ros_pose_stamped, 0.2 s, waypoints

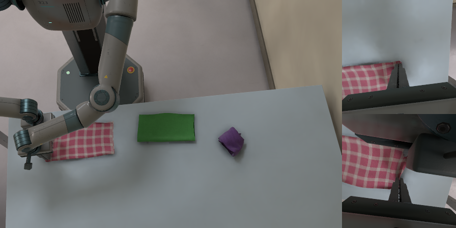R 501 -143 815, 9 5 -99, 8 -100 -5, 3. L 603 -150 814, 0 4 -100, 8 -100 -4, 2. Base. Camera 1015 320 2430, -34 5 -94, 6 100 3
right_pose: {position: {x: 0.5014, y: -0.1433, z: 0.8148}, orientation: {x: -0.998, y: -0.040, z: -0.047, w: 0.025}}
right_gripper: {position: 0.0033}
left_pose: {position: {x: 0.6025, y: -0.1496, z: 0.8138}, orientation: {x: -0.999, y: -0.040, z: 0.001, w: 0.018}}
left_gripper: {position: 0.0025}
base: {forward: 0.0000, left: 0.0000, turn_left: 0.000}

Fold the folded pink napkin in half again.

right_pose: {position: {x: 0.4984, y: -0.1246, z: 0.8592}, orientation: {x: -0.997, y: -0.042, z: -0.059, w: -0.010}}
right_gripper: {position: 0.0000}
left_pose: {position: {x: 0.6025, y: -0.1273, z: 0.8607}, orientation: {x: -0.999, y: -0.035, z: -0.003, w: -0.014}}
left_gripper: {position: 0.0000}
base: {forward: -0.0001, left: -0.0006, turn_left: 0.000}
